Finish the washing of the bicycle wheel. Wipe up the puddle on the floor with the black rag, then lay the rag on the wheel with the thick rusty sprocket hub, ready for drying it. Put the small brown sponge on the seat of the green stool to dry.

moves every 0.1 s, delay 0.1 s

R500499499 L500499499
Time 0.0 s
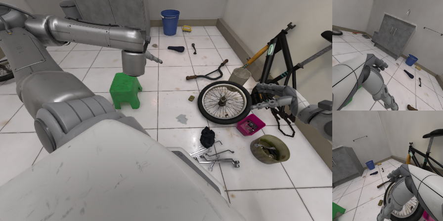C556 R597590329434555551555489583104t509490633i525612635m507613635r489613631e624605206 L481579390556551565575502434104t509510633i525388635m507387635r489387631e391534341

R500502499 L500501499e501501501
R500508500e500509500 L500507499e501508500
R500516500e500517501 L500515500e501516500
R500522499e499523500 L500522500e502519501
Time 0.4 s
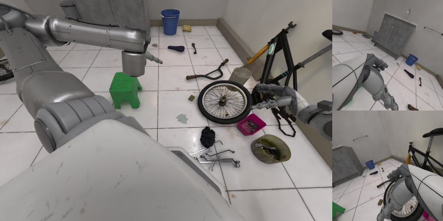C555 R597593329434555551555489583104t509490633i525612635m507613635r489613631e625608206 L482582390556551565575502434104t509510633i525388635m507387635r489387631e391536341

R500525499e498525499 L500525499e504517503
R500523499e499523499 L500523499e503518502
R500521500e500522500 L499520500e501520501
R500520500e500521500 L499520499e501520500
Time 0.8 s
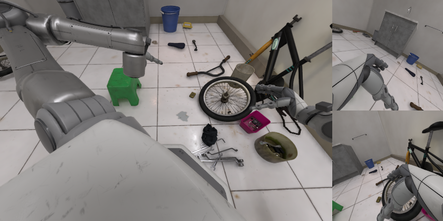C556 R596593330433555551554489583104t509490633i525612635m507613635r489613631e624607206 L480582390556551565575502434104t509510633i525388635m507387635r489387631e391534341

R500519499e500521500 L500519499e500521500
R500513499e502518502 L500513500e498524499
R500505500 L500505500e498515499
R500500500
